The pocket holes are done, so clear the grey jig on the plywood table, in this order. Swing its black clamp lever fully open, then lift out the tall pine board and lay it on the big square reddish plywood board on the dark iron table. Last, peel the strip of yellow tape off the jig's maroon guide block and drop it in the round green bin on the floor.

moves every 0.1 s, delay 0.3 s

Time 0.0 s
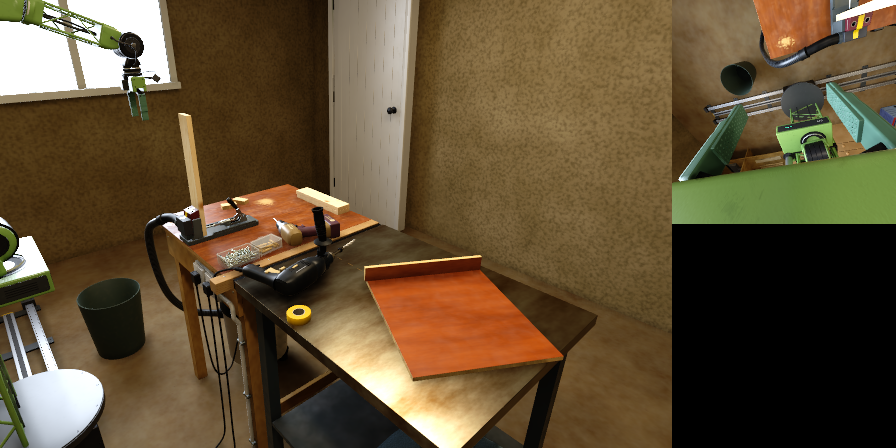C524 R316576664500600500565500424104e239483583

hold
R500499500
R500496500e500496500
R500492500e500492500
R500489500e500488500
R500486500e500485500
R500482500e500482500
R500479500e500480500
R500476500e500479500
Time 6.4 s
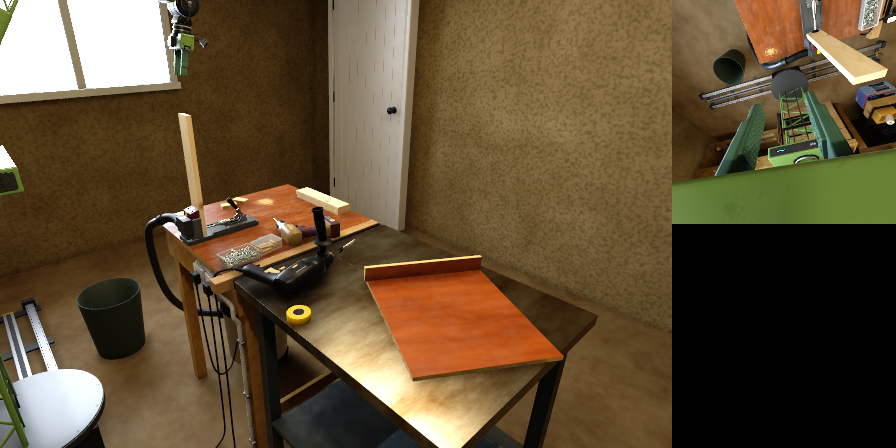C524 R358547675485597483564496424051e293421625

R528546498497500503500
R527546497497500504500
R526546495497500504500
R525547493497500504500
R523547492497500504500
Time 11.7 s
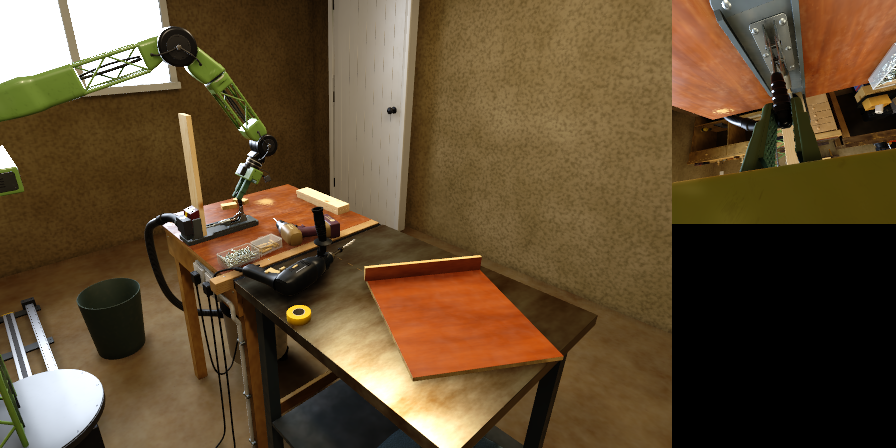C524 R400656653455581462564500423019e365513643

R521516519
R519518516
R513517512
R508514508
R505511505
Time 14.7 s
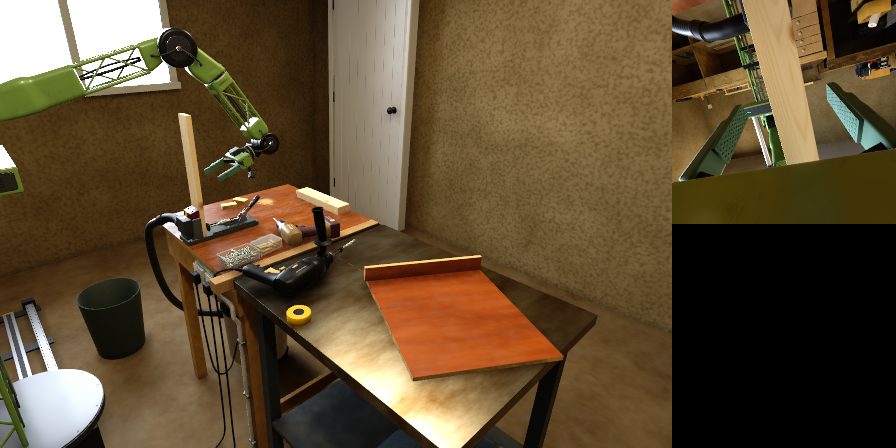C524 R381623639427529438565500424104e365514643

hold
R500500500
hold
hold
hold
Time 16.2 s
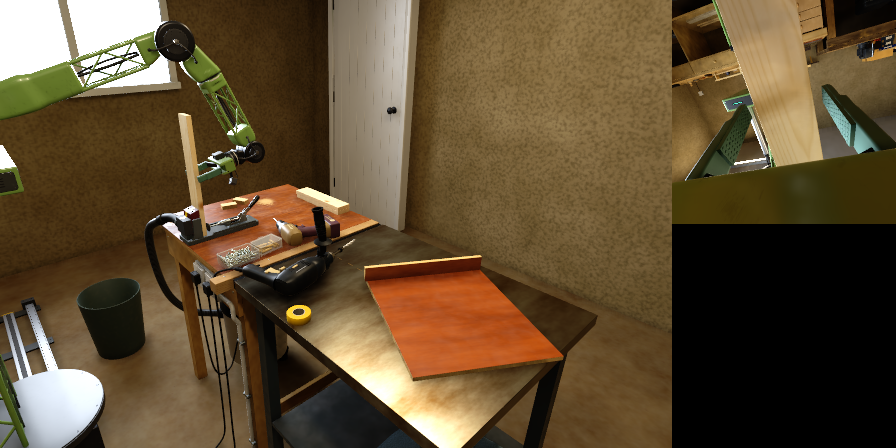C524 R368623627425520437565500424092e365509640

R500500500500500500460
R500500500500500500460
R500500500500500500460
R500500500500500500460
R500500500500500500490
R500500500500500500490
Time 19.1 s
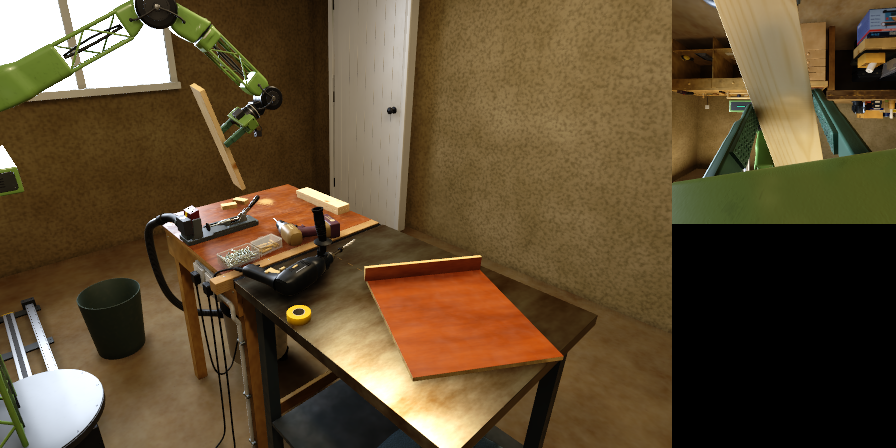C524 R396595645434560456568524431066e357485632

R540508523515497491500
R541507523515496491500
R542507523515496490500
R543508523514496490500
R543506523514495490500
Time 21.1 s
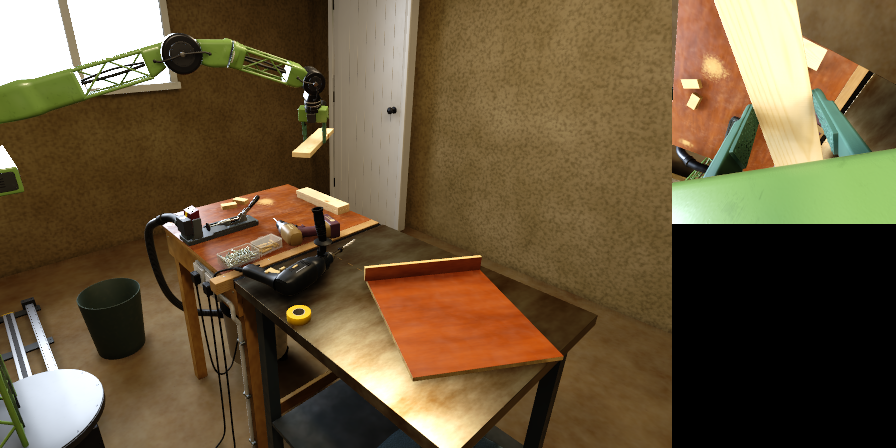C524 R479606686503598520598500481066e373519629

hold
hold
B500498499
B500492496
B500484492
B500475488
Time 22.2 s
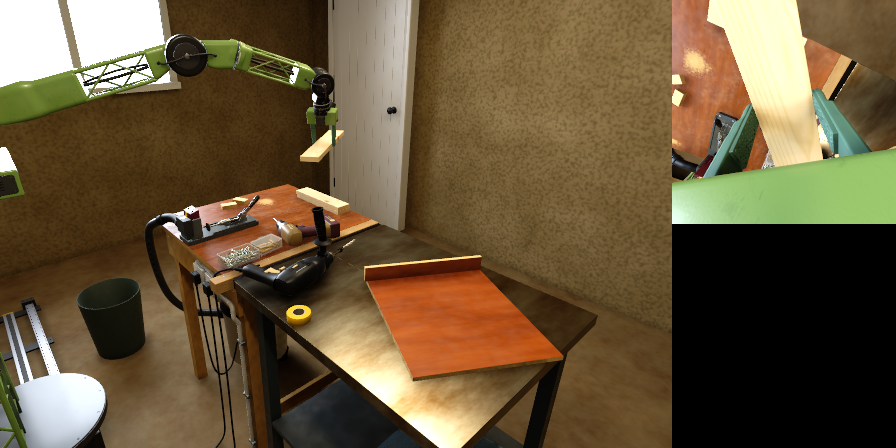C524 R490606669504598520597500478066e382519616

B505438470
B507435469
B509434468
B511434468
B512435469
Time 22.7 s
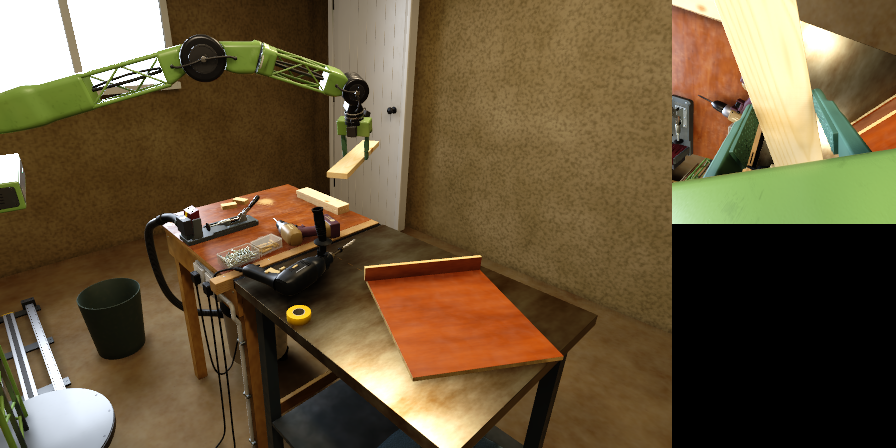C524 R524606612507598519594500467066e414519566

B513437470
B514440471
B514445472
B514451475
B513457478
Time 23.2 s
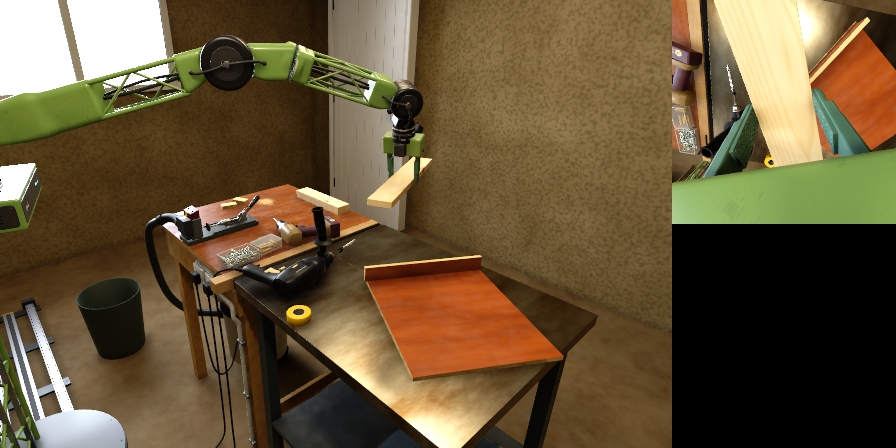C524 R553606556509598519590500457066e436519528

B512463482
B510471485
B508479489
B505487493
hold
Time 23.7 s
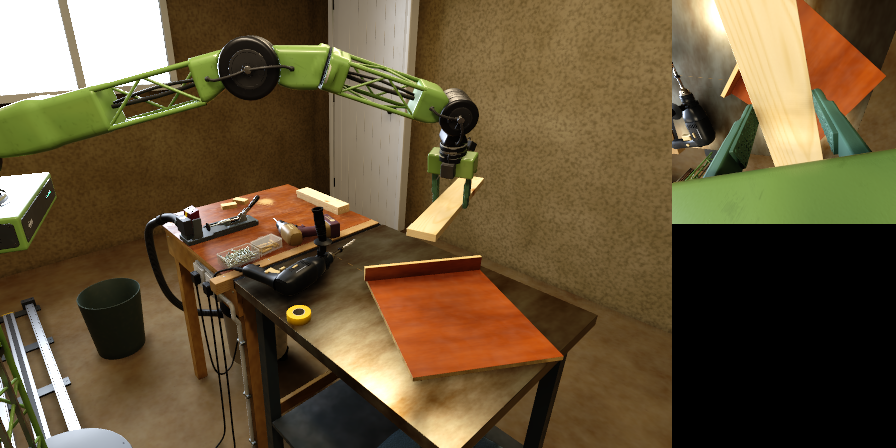C524 R576606506510598518586500449066e458519487

hold
hold
hold
hold
hold
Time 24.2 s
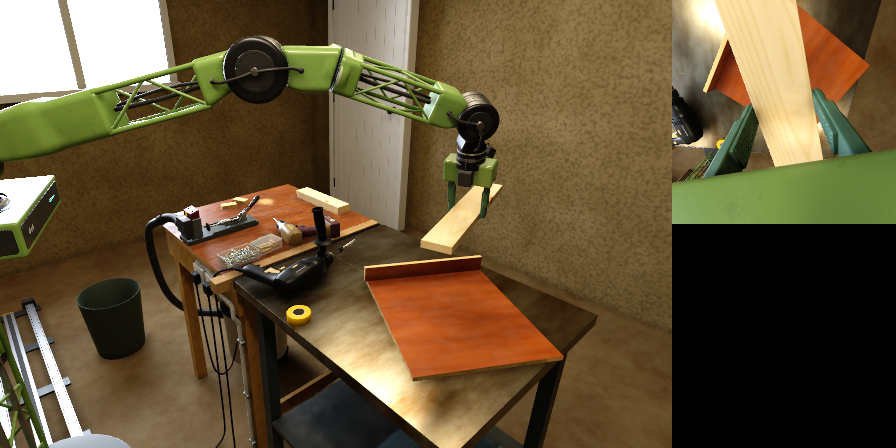C524 R580606497511598518585500447066e460519482

hold
R500508500
R500518500
R500528500
R500535500
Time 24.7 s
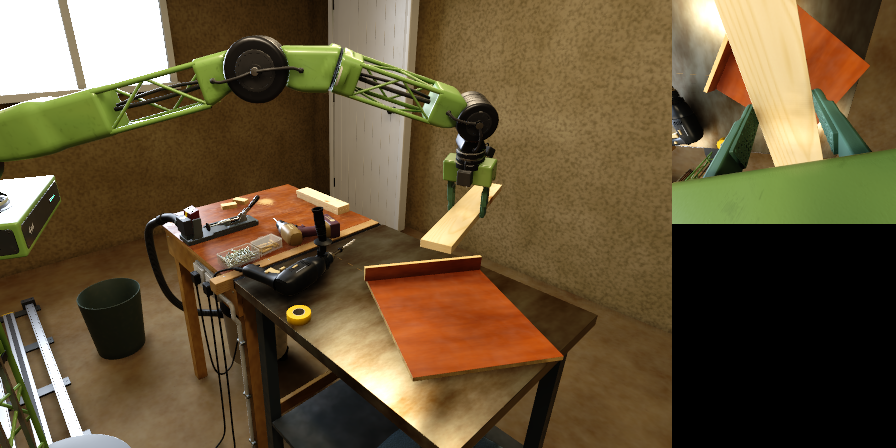C524 R580606497511598517585500447066e460520482

R500541500
R500546500
R500549500
R500548501
R501548501
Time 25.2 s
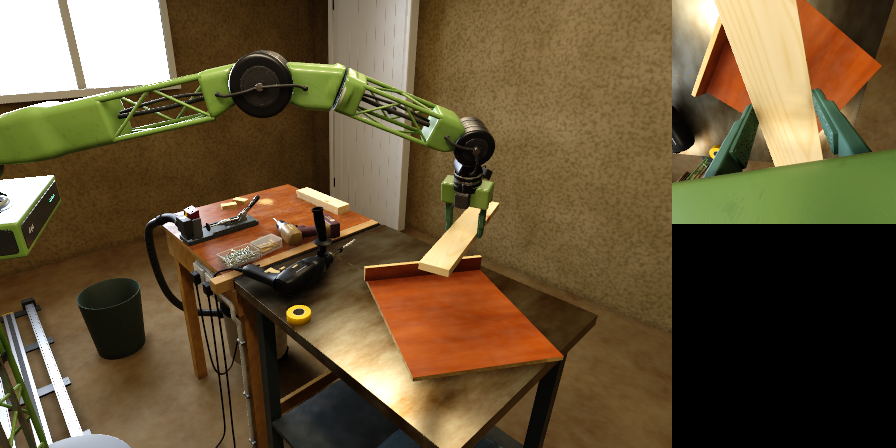C524 R580625497510598518585500447066e463531482

R500548500
R500549500
R500548500
R500547500
R500543500
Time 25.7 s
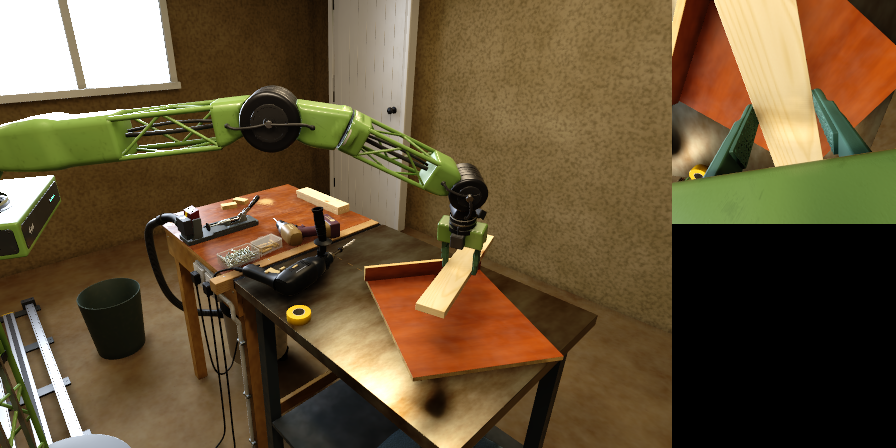C524 R580649498510598518585500447066e465546482

R500536500
R500527500
R500519500
R500512500
R500507500
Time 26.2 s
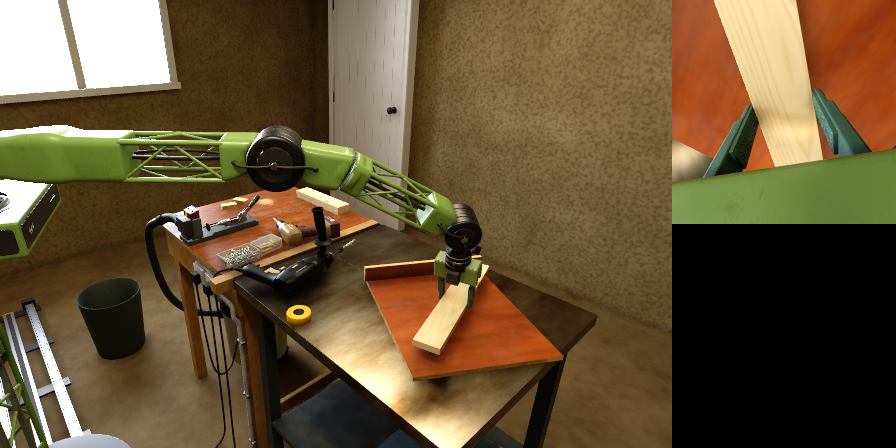C524 R580675498510598517585500447066e466570482

R500504500
R500503500
R500503500
hold
hold
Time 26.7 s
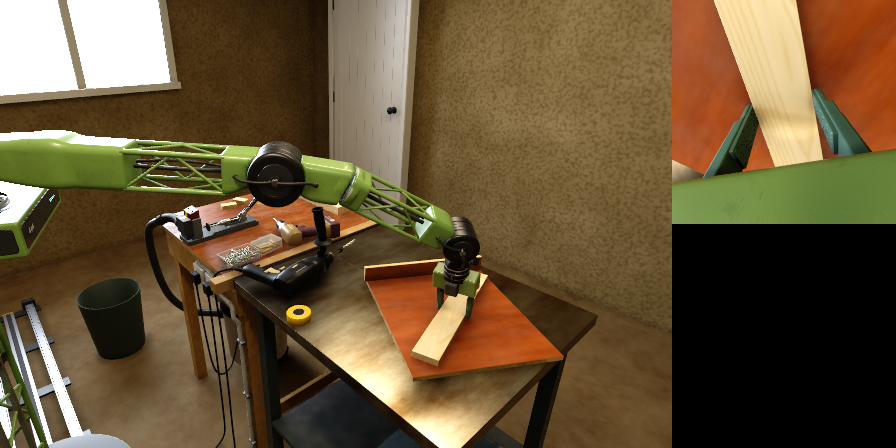C524 R580681498511598518585500447066e466575482

R500501500500500499510
R500500500500500500514
R500499500
R500498500
R500488500
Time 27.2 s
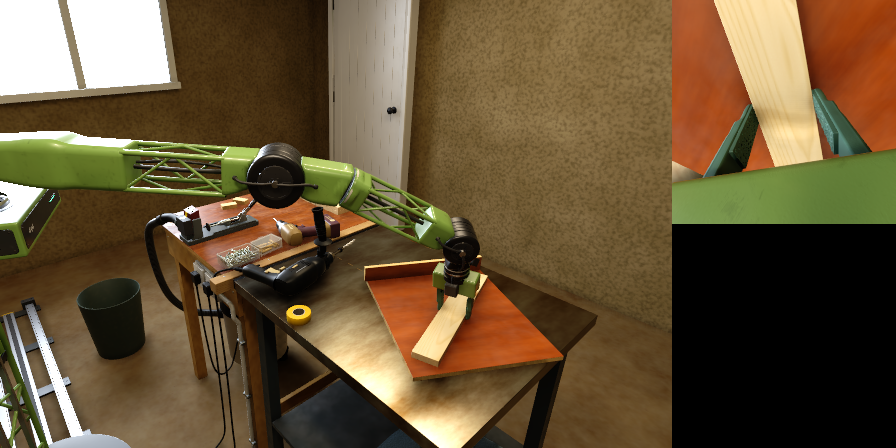C524 R580681498511598518585500447070e466575482

R500478500
R500465500
R500456500
R499449500
R498447501
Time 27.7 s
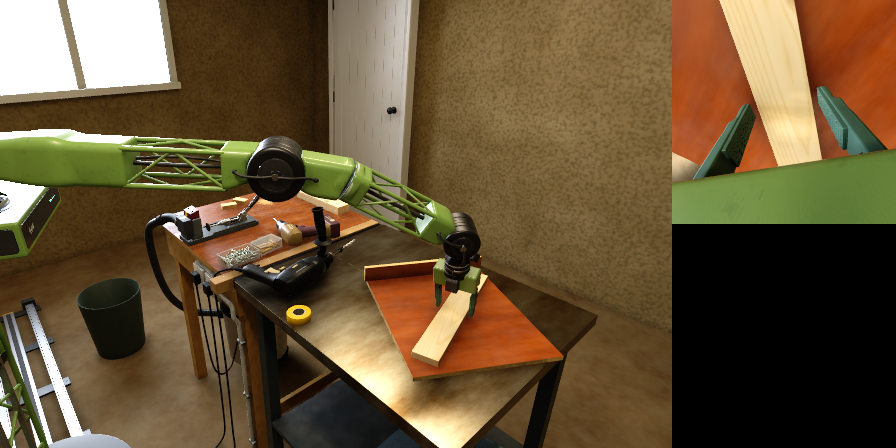C524 R580676498511598518585500447081e467570482

R497446502500501500500
R495447503500502501500
R491448506499503501500
R487450508499503502460
R480451512499505502460
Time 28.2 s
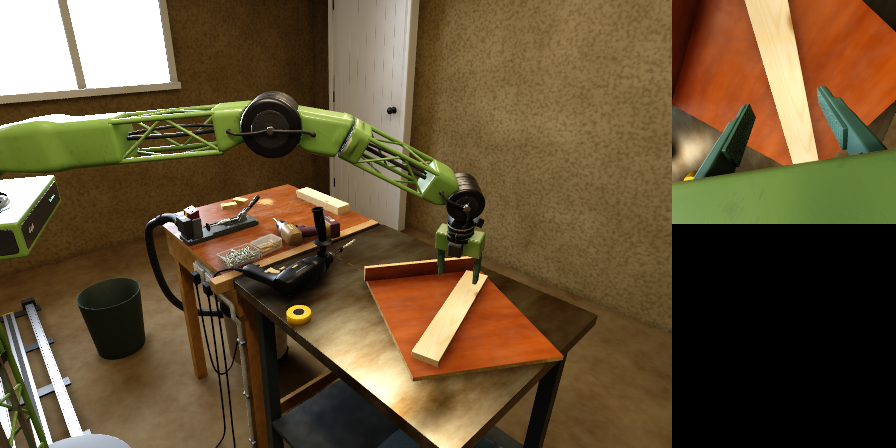C524 R579646498511598518584500446081e464539483

R474456514499507502460
R466464517498508503460
R460473518498509504471
R455483519498510504500
R452490519498510504500
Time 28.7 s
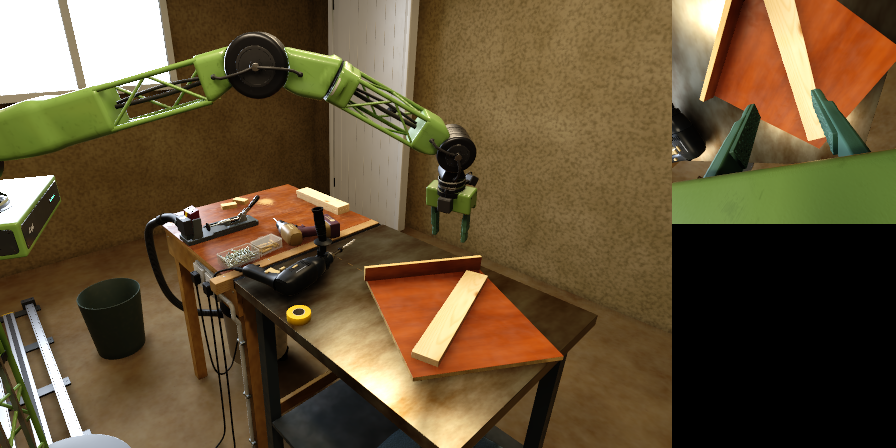C524 R571623503510598515580501439059e458514487

R450496517498509503500
R449500515498509503500
R447501512498508503500
R447501510498508503500
R447501509498507503500
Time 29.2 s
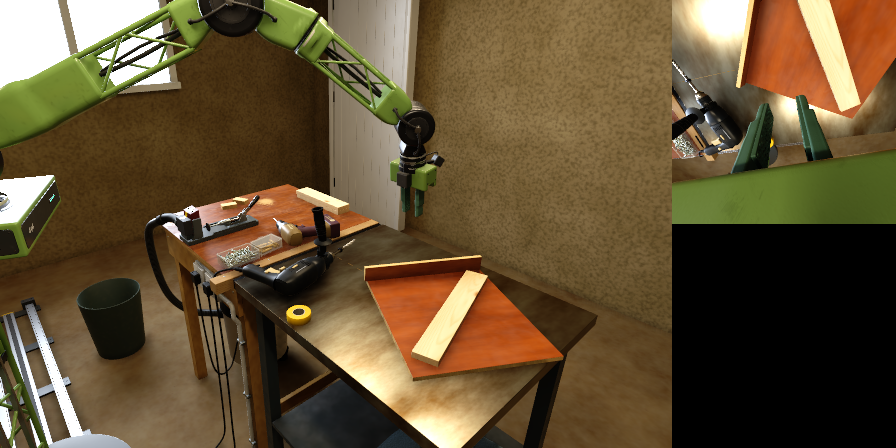C524 R546614513507599510567503426030e446487495

R447501508498507502500
R447501506498507502500
R446501504498506502500
R446502503499506502500
R447501503499506502500
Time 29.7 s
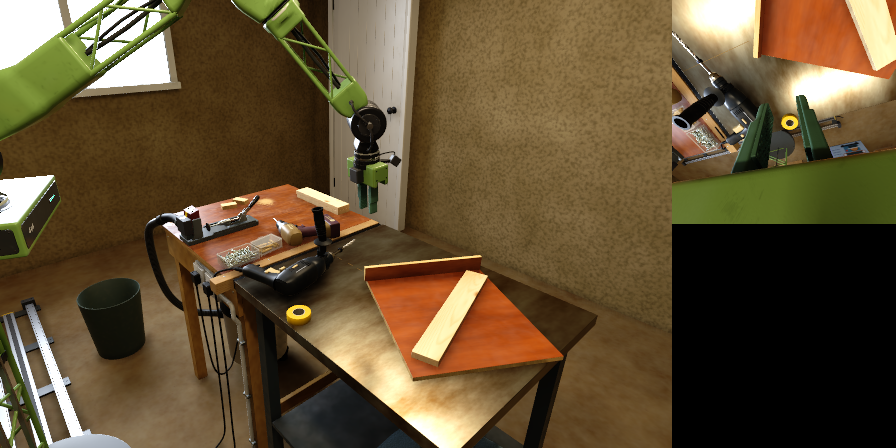C524 R518615519505600506556502417030e435469501

R447501502499505502500
R447501501499505502500
R447501499499506502500
R447501499499505501500
R447501499499505501500
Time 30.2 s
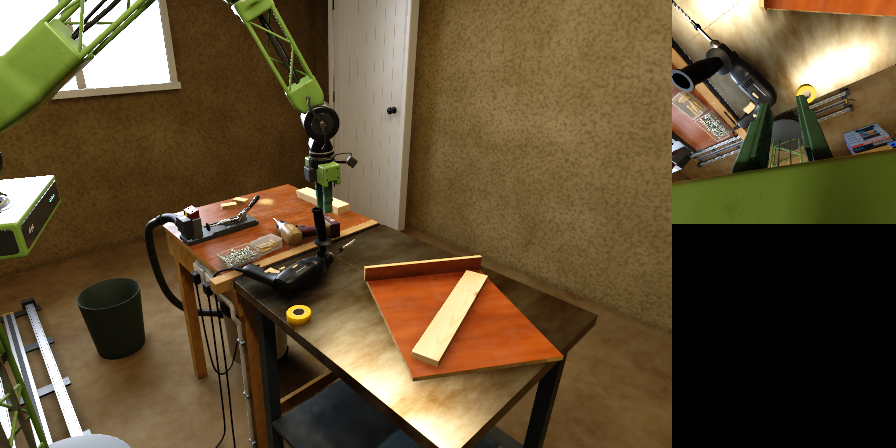C524 R485616521503600503545501411030e422454505

R446501498499505502500
R446501496499505502500
R447501495499505502500
R449500495499504501500
R452500495499504501500
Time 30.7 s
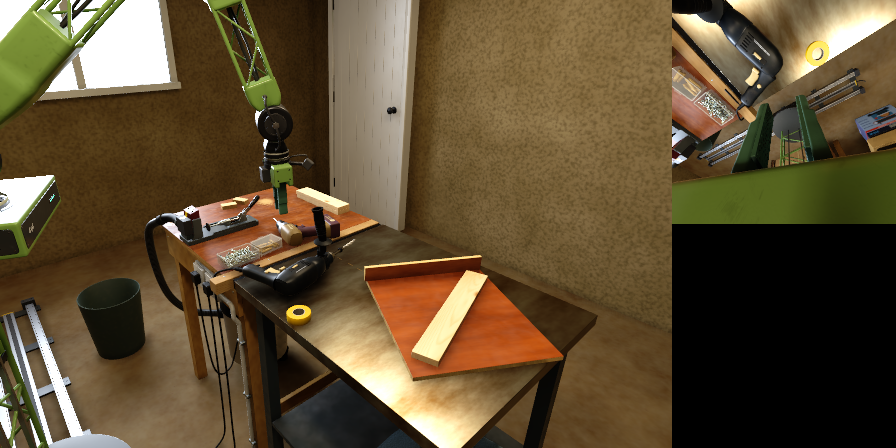C524 R456616520502600501536500407030e413445508

R459501495500503501500
R471501496500502501500
R485500498
R495500500500501501500
hold
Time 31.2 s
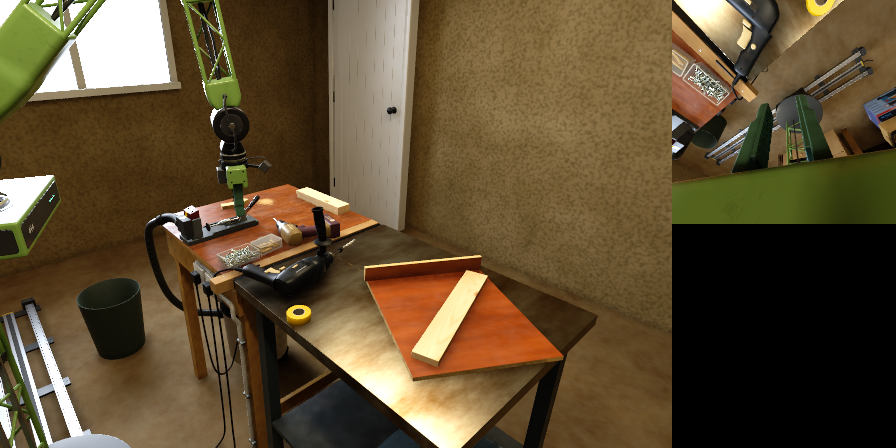C524 R433616518501600500529500404030e408440510

hold
B500501501
B498506507
B493516518
B489528530
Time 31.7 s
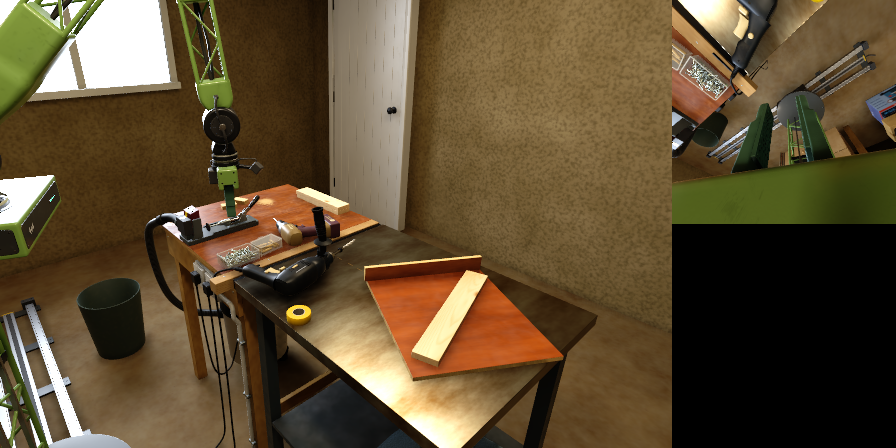C524 R429616518500600500528500404030e407440511

B487540542
B485548551
B484554557
B485558560
B488559561
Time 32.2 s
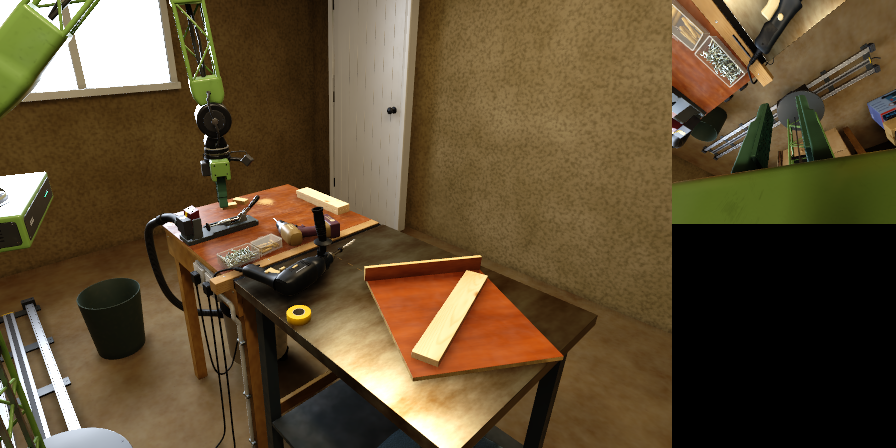C524 R417616539500600500536500407030e396440530

B492557559
B495552554
B497544545
B499534535
B500523524
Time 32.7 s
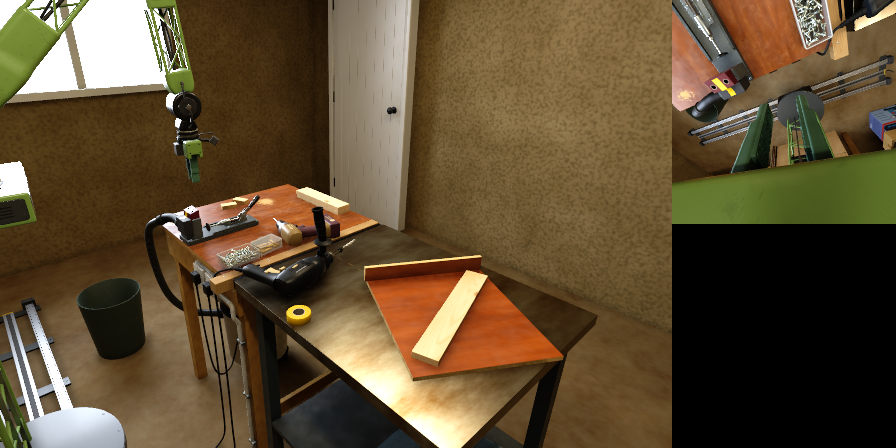C524 R380616594500600500556500417030e361440581

B501510511
hold
hold
hold
hold
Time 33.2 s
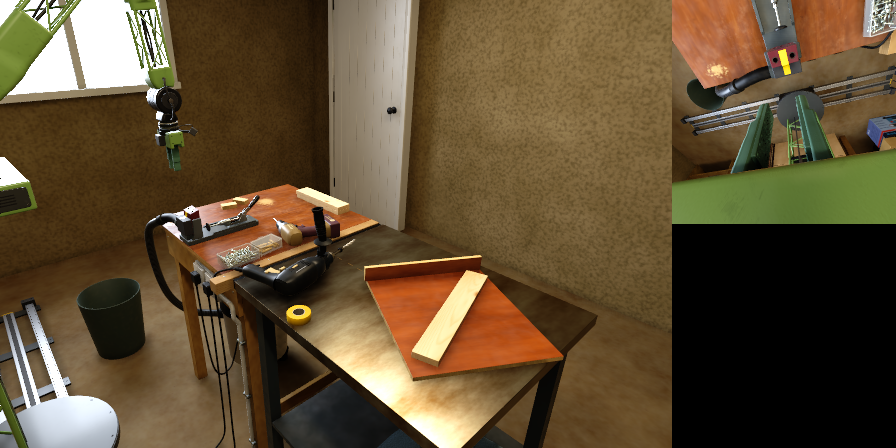C524 R357616621500600500565500424030e340440605

hold
hold
hold
hold
hold
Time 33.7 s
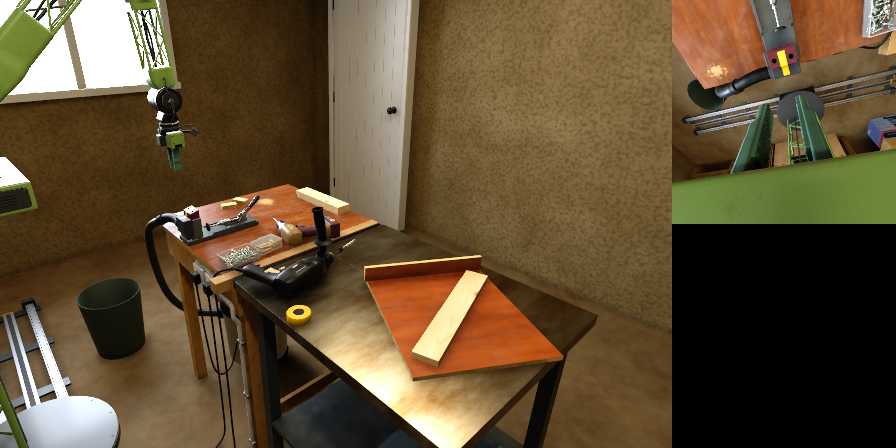C524 R358616620500600500565500424030e341440605

R500508500
R500518500
R501529499
R501536499
R500541499
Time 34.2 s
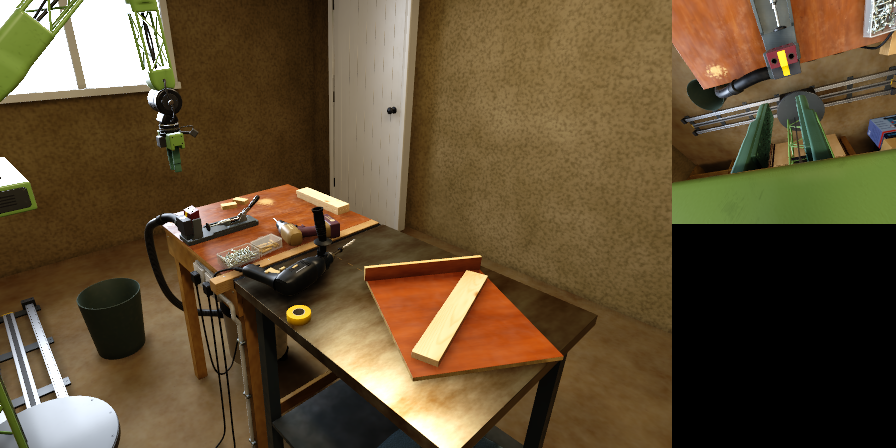C524 R358620620500600500565500424030e343443607

R500543499
R500540499
R501534499
R501526499
R501518499
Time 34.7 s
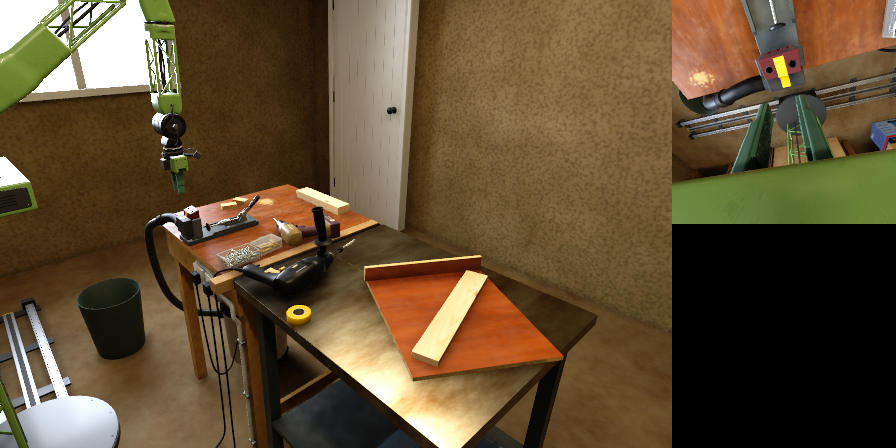C524 R358641620500600500565500424030e356462618

R500509500
R500503500
hold
hold
R500508500500500500497
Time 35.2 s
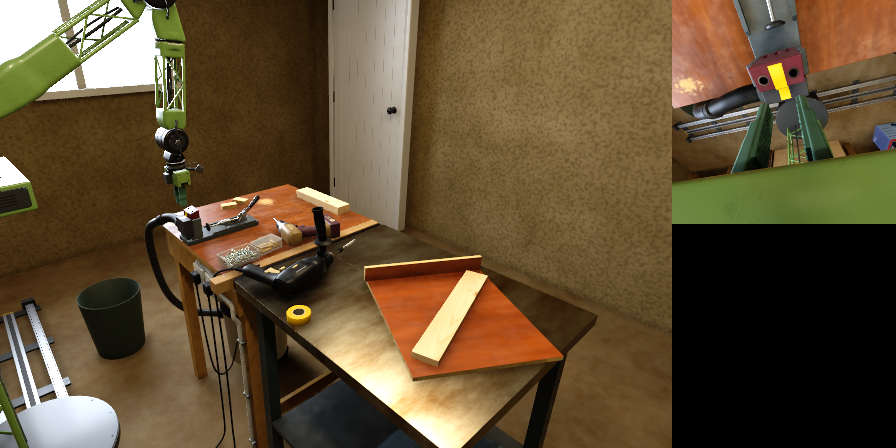C524 R359650619500600500565500424030e361471621

R499517500
R500523500
R500522500
R500517499
R500511500
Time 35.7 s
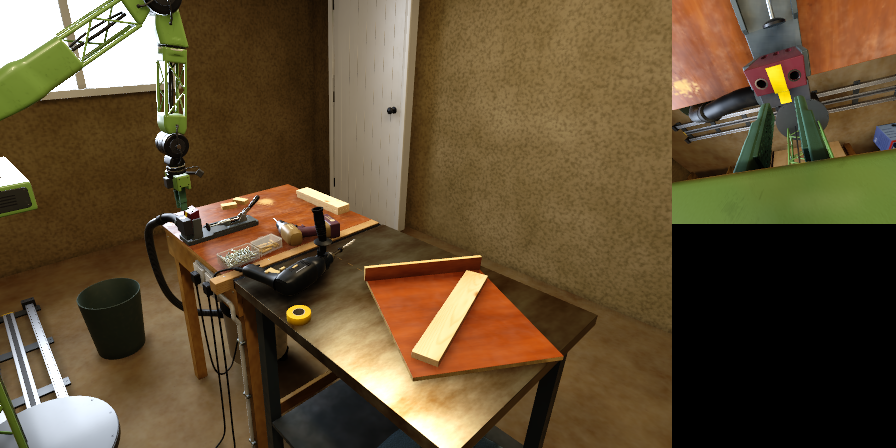C524 R358655619500600500565500424027e363475623

R500507500
R500504500
R500503500
R500503500
hold
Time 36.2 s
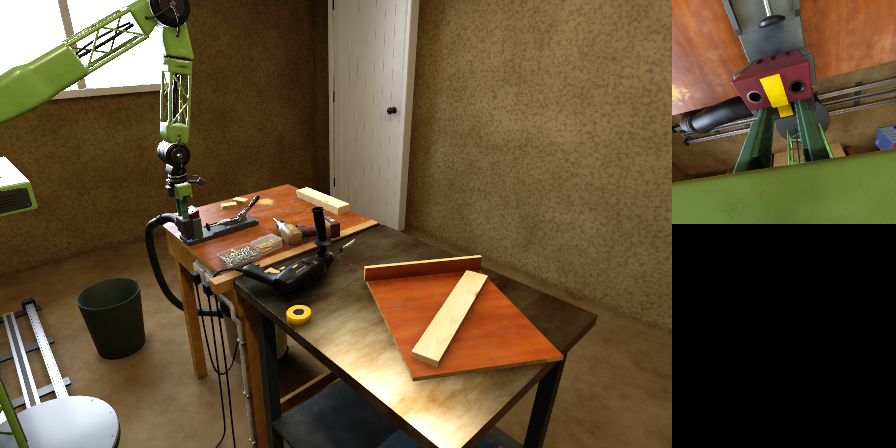C524 R359662619500600500565500424027e367483626

R500501500500500500473
hold
hold
hold
hold
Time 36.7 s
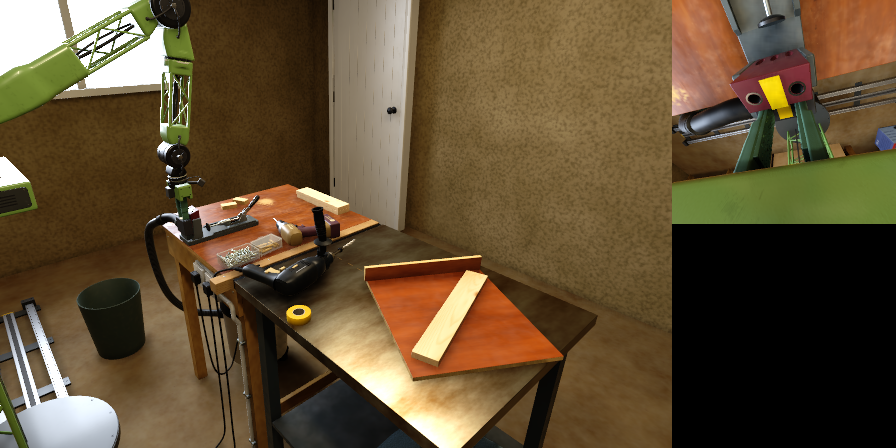C524 R359663619500600500565500424023e367484627

hold
hold
hold
R499499499499500501500
R499498499497500503500
R499497499496500504500
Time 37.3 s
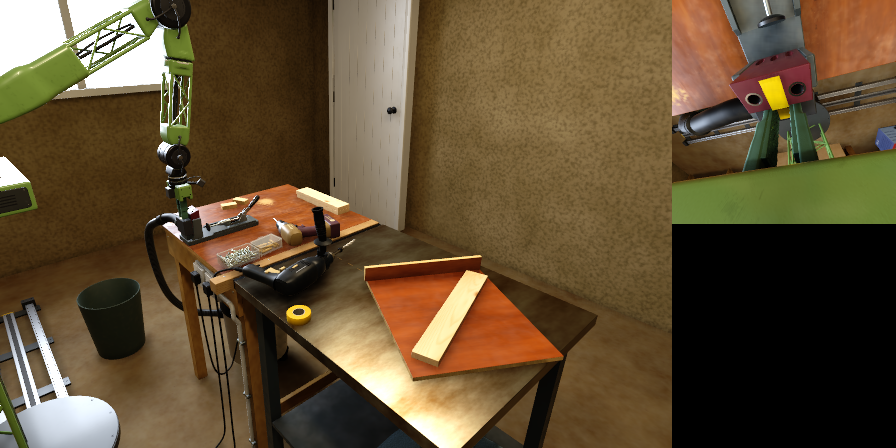C524 R359663619500600500565500424015e367485627

R498497499496500505500
R498497498495500505500
R499496498495500506500
R499495499495500506500
R498495499495500506500
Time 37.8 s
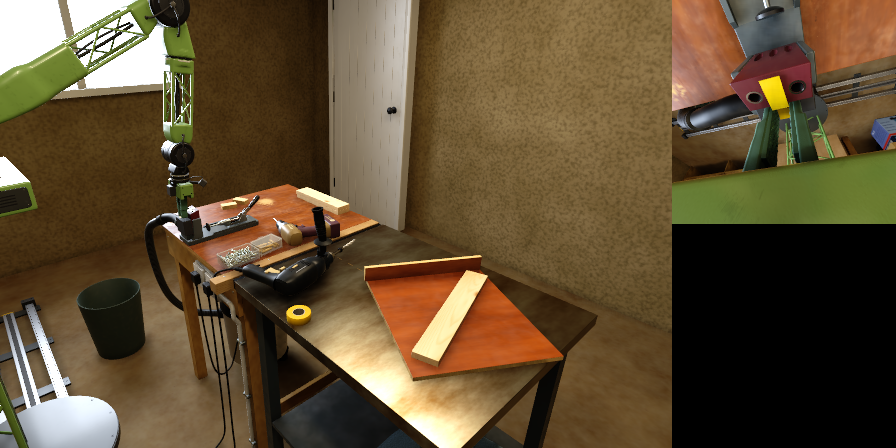C524 R358662619493600494565500424015e367483626

R498493499495500506500
R498489499495500505500
R498478499497500503500
R497467503
R492463511502497499500
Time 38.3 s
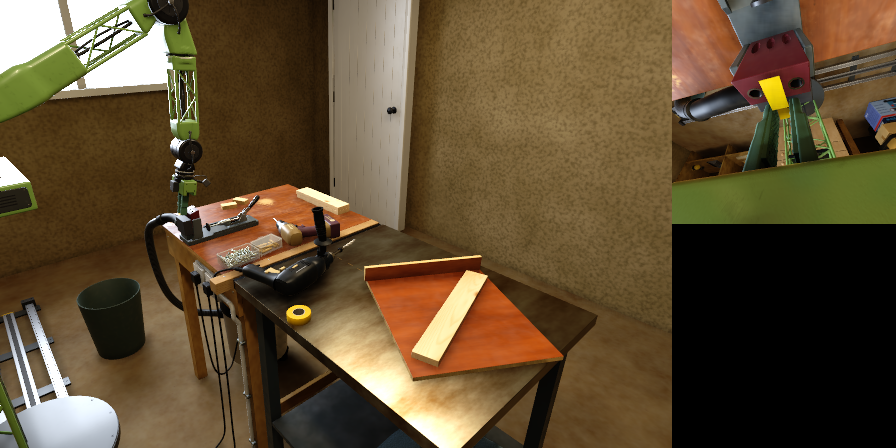C524 R357658618483597485565500424015e366482626

R485468520504494496500
R478479530505493494500
R473488536507491493500
R470494537508491493500
R471495534508491493500
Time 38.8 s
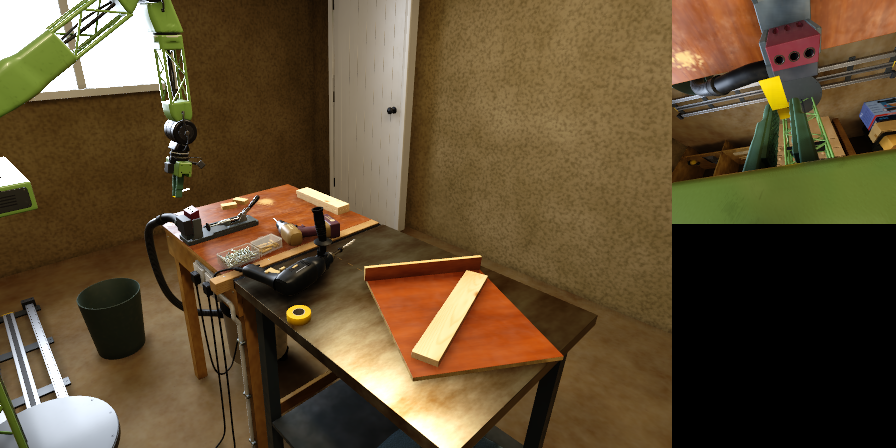C524 R352642624486598487569500428015e355466624

R476496526507493495500
R482497519505495496500
R490498511503497498500
hold
hold
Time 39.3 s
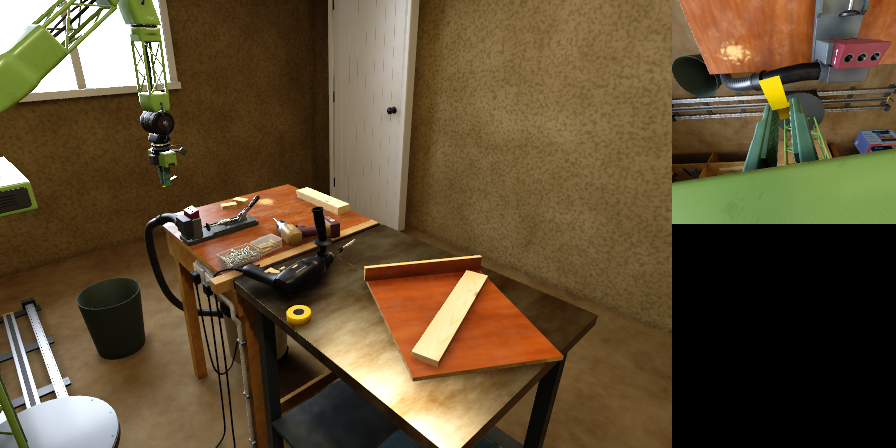C524 R338639641499600498579500439015e335461636

hold
B500501501
B500506507
B501516519
R498500501 B502529534
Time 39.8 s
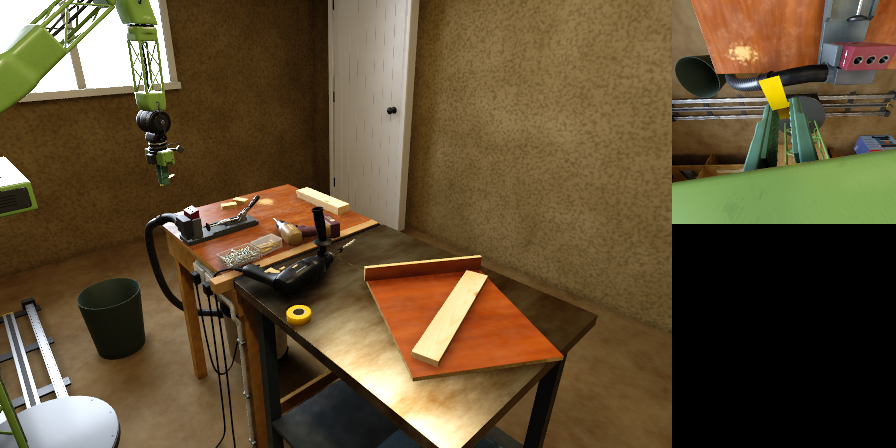C524 R336639643500600500580500440015e332460637

B503540547
B505549557
B508556565
B512561571
B516563574
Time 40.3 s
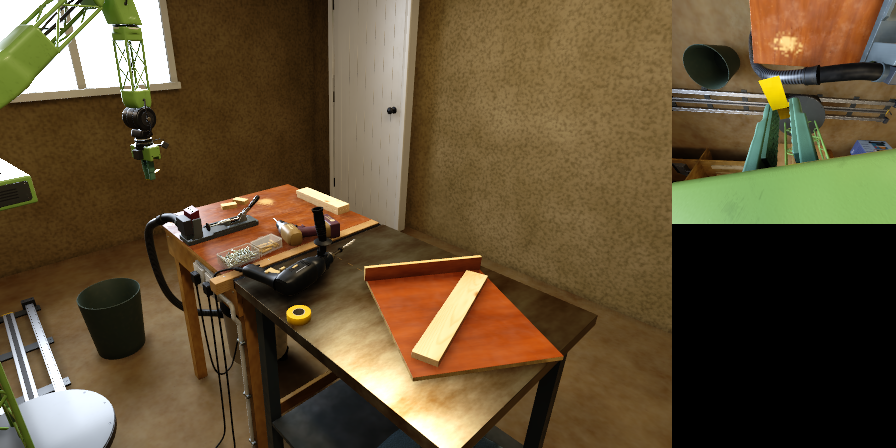C524 R307639667500600500588500452015e303460662

B520561573
B522557570
B522551564
B521543556
B518533545
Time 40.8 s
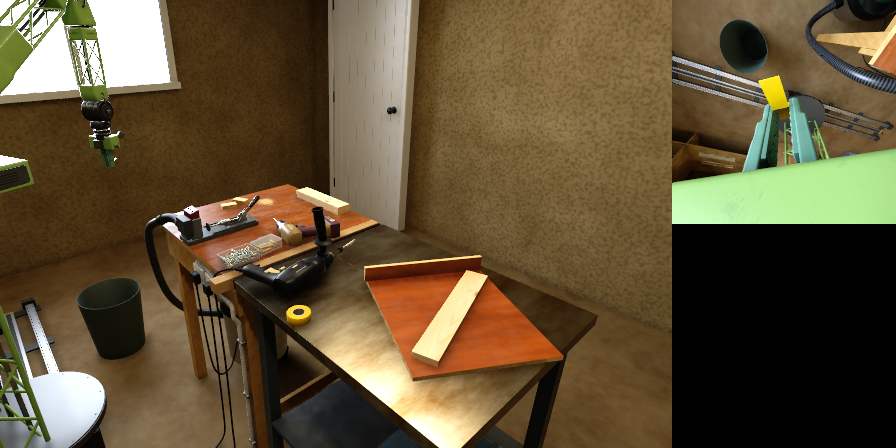C524 R244639709500600500597500477015e243460703

B514523532
B509513519
hold
hold
hold
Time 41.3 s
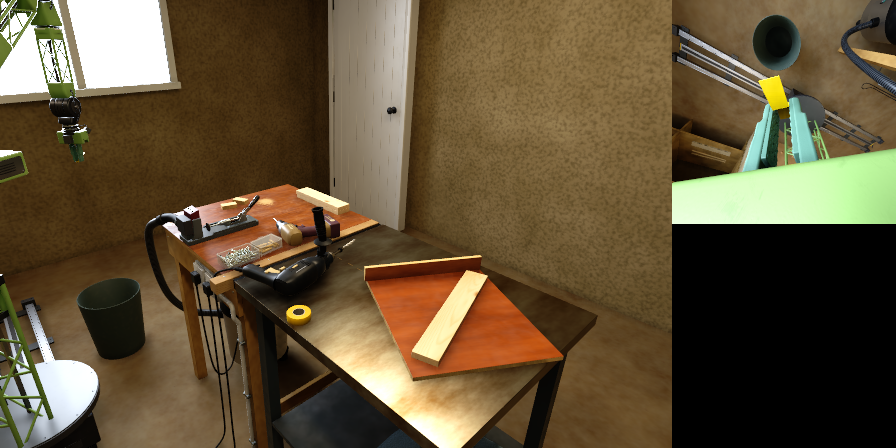C524 R209639727500600500600500492015e210460719

hold
hold
hold
hold
R500511500
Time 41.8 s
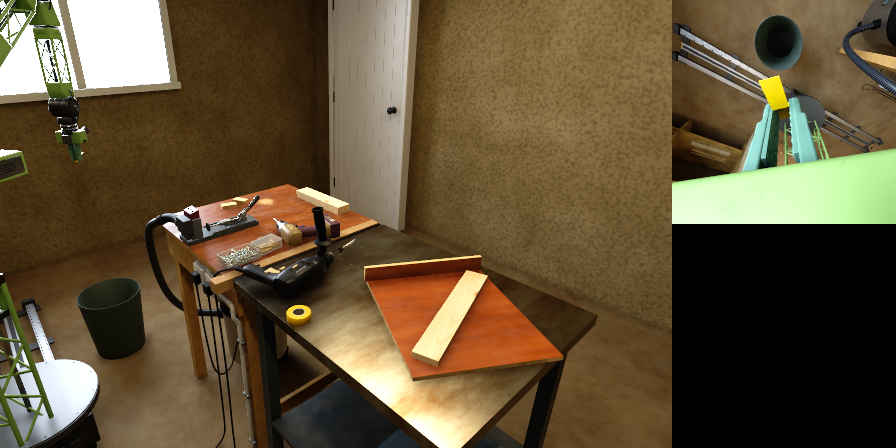C524 R208639727500600500600500493015e208460720

R500523500
R499536501
R499544501
R499550501
R500553501
R499554501
